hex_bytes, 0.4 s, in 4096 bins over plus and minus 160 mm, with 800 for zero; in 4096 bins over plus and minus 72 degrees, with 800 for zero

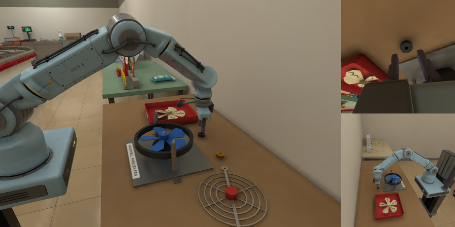R 123 379 723, 0 100 1, 1 1 -100, 37. Base. Camera 429, -1 41 91, 100 2 0

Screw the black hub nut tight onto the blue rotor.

80281B9028008008007BC800800800
